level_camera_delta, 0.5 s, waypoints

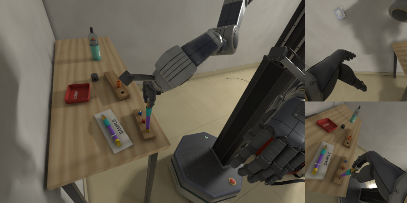R 14 364 408, -1 100 3, -24 -4 97, 9, tips 15 34 124, 24 59 125, 6 57 125, -10 43 56, -22 42 51. L 213 280 181, -35 94 -2, 61 24 75, 96, tips 15 12 123, 21 -106 124, 4 -106 125, -13 -107 122, -28 -104 102. Base. Camera 1323, 5 66 75, 100 -7 0

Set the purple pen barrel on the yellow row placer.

R500500500500455500516t500492500i500508500m500510500r500497503l501497503 L500500500500500500500 B500500500
